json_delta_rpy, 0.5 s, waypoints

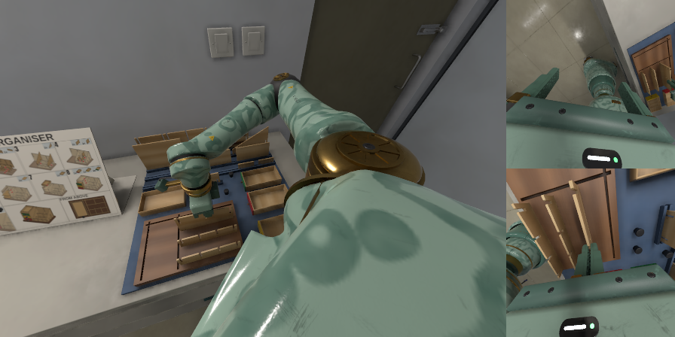R 348 -233 94, 1 0 -100, 70 -72 1, 3. L 401 219 361, 0 0 -100, 0 -100 0, 110. Base. Head -62 46. Camera 107 -70 544, 33 -61 -72, -88 -48 0

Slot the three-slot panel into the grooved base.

{"right": {"position": {"x": 0.7, "y": -0.1, "z": 8.3}, "rotation": {"roll": 0.1, "pitch": 0.1, "yaw": 0.0}, "grip": 0.00}, "left": {"position": {"x": 1.4, "y": -0.4, "z": -0.5}, "rotation": {"roll": 0.0, "pitch": -0.1, "yaw": 0.0}}, "base": {"forward": 0.3, "left": -0.1, "turn_left": 0.0}}
